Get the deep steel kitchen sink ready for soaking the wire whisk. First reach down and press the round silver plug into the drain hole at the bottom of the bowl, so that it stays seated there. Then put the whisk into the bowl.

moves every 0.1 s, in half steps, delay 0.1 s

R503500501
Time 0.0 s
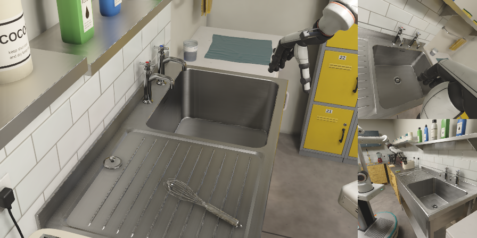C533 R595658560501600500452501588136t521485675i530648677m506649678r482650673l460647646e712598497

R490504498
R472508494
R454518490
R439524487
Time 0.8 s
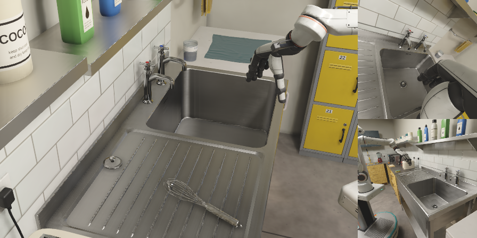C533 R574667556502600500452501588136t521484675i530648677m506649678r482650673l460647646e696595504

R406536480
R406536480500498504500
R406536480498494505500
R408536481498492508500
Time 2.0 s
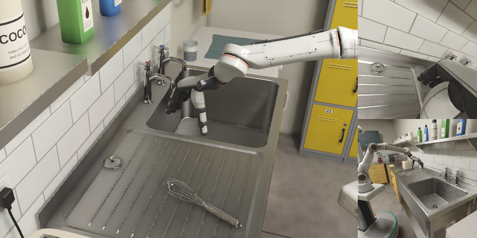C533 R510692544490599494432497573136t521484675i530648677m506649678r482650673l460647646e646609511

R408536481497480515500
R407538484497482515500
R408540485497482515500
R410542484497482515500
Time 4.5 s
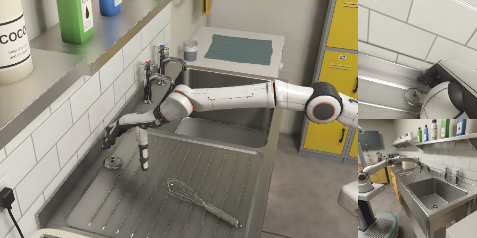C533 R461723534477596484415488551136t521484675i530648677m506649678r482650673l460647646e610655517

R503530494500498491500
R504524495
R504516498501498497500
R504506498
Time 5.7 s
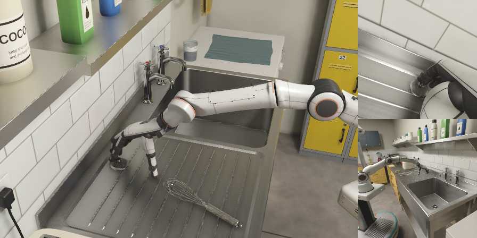C533 R470730531487598488410494543136t521484675i530649677m506651678r482650673l460647646e611652516

R561494490513484486500
R557494492513484486500m499497500
R552496491510486488500
R544496493507490492500
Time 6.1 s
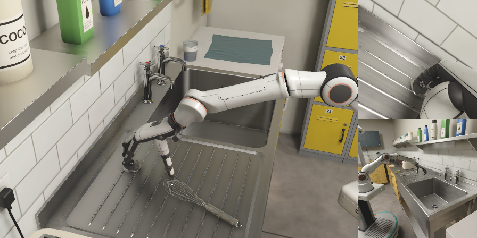C533 R482730530496600497405497531136t521484675i530649677m505649678r482650673l460647646e617639514

R533496494503494494500
R524496494502496495500
R510498497
R498498501m501500500
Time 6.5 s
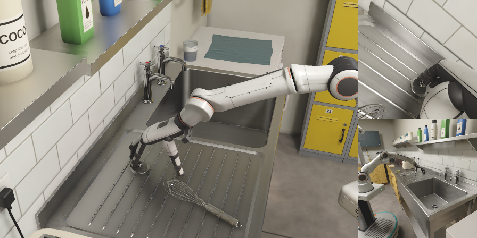C533 R489729528500600500404500527136t521484675i530649677m505649678r482650673l460647646e620633513

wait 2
Rm501502500
hold
R500500500t500502501i500497501m500497500r500497500l500498501
R494500501t500504501i500495501m500495500r500495500l500497502
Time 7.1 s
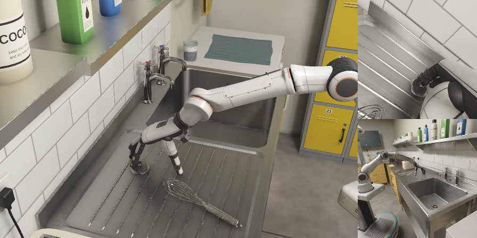C533 R488729529500600500404500527136t521484675i530649677m506648678r482650673l460647646e620634513

R487500505t500505501m500495500r500495500
R480500509t500507501i500494500m500494500r500495500
R475500509i500495500m500494500r500495500l500499501
R473502510i500495500m500494500r500495500l500498501
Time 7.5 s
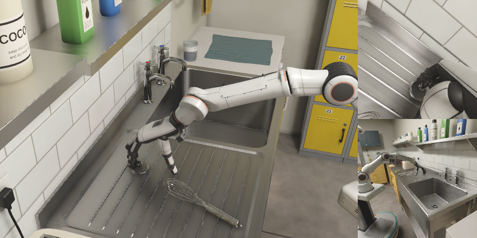C533 R484729530500600500404500527127t522491676i530641678m506638677r482643673l460644648e618638514

R473502510i500495500m500494500r500495500l500497502
R472502511i500495500m500494501r500495500l500495502
R472502511i500495500m500494501r500495500l500496502
R475502509t500501499i500495500m500495501r500495500l500499500
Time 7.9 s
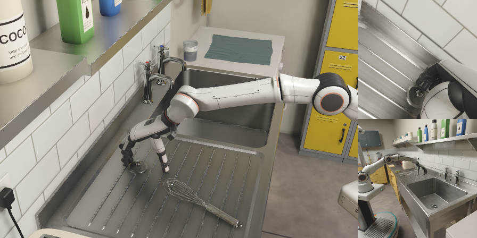C533 R477729532500600500404500527114t522494677i530634678m506625677r482636673l460638650e613647515

R480504509t500503500i500495500m500495501r500495500
R485498506t500504500i500495500r500495500l500496502
R490494503t500504500i500495500m500495500r500495500l500495502
R496496500t500504500i500495500m499495500r500495500l500494502
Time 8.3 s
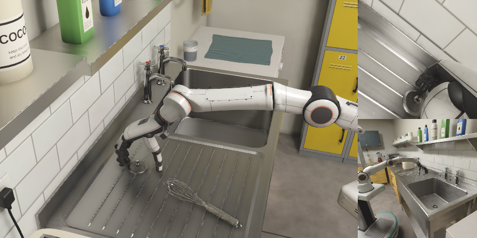C533 R473731534501600499404501527105t522497677i530628678m506619678r482630673l461633653e609658516

Rt500504500i500495500m499495500r500495500l500497501
Rt499504500i500495500m500495500r500495500l500496501
Rt499503500i500495500m500494500r500495500l500492501
Rt500503500i500495500m500494500r500495500
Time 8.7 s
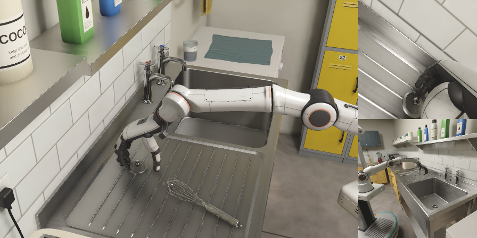C533 R472730534501600499404501527093t521503677i530621678m506613678r483623673l461627655e608661517

Rt500503500i500495500m500494500r500495500l500495500
Rt500503500i500495500m500494500r500495500l500496500
Rt500503500i500495500m500494500r500495500l500496500
Rt500504500i500495500m500494500r500495500l500496500
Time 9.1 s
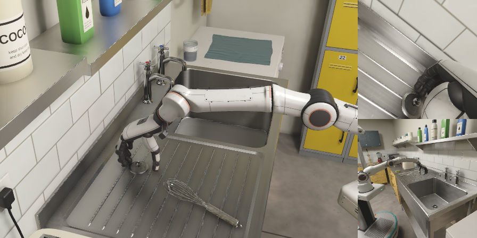C533 R472730534500600499404501527083t521506677i529615678m506605678r483617673l461618655e608661517

Rt500504500i500495500m500494500r500495500l500496500
Rt500504500i500495500m500494500r500495500l500496500
Rt500505500i500495500m500494500r500495500l500496500
Rt500505500i500495500m500494500r500495500l500496500
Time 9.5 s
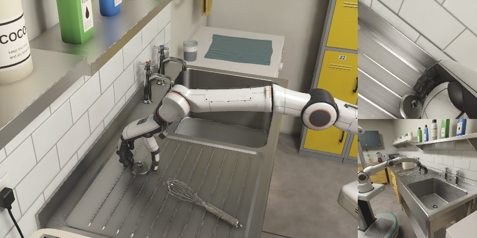C533 R472730534500600499404501527071t521511677i529608678m506598678r483611673l461613655e608661517

Rt500505500i500495500m500494500r500495500l500496500
Rt500506500i500495500m500494500r500495500l500496500
Rt500507499i500495500m500494499r500495500l500496500
Rt500501500i500495500m500499499r500495500l500496500
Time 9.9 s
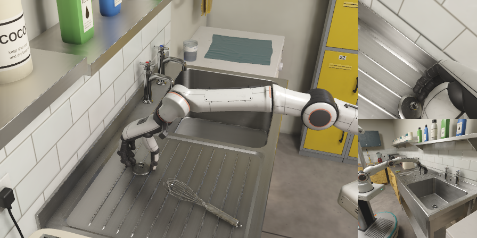C533 R472730534500600499404501527060t521516677i529602678m505592679r483604673l461608655e608661517

Ri500495500r500495500l500495500
Ri500495500r500495500l500495500
Ri500495500r500495500l500495500
Ri500495500r500495500l500495500
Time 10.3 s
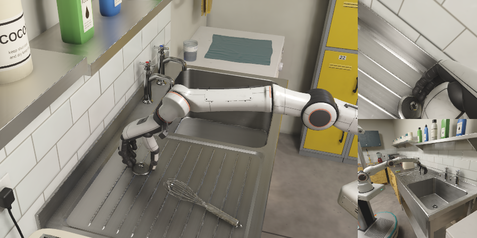C533 R472730534501600499404501527056t521517677i529596678m505591678r483598673l461602655e608661517

Ri500495500r500495500l500495500
Ri500498500r500495500l500495500
Rt500510499i500498499m500499499r500493500l500492500
Rt500512499i500497499m500498499
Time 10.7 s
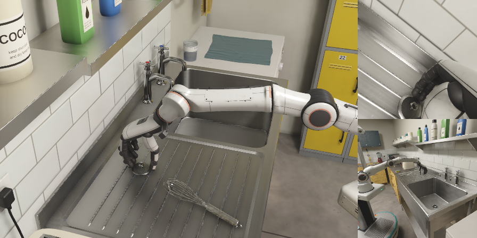C533 R472730534500600499404501527054t521517677i529592678m505591678r483591673l461595655e608661517

hold
Rt501509499i500496499m500497500r500497500l500497500
Rt501507500m500496500
Rt501507499i500496499
Rt501508499
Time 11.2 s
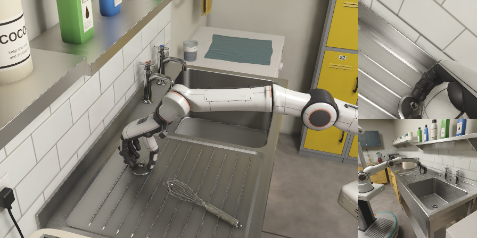C533 R472730534500600499404501527043t521526676i529589677m505590678r483585673l461588655e608661517

Rt501509499i500496500
Rt501510499i500496499m501496499
hold
hold
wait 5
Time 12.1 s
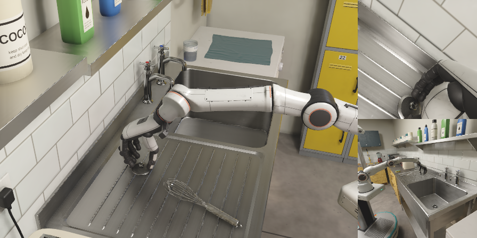C533 R472730534500600499404500527042t522526676i530589677m506590678r483585673l461588655e608661517

R504496498
R504494498
Rt500509499
R504494500t500507499i500497499
hold
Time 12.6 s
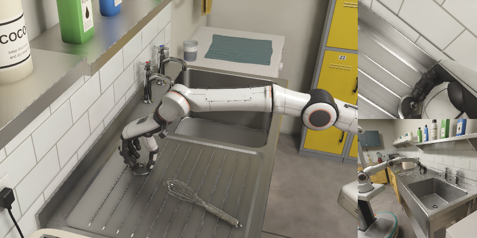C533 R472730534501600499404501527042t522526676i530589677m506590679r483585673l461588655e608661516

Rm500497498
hold
hold
hold
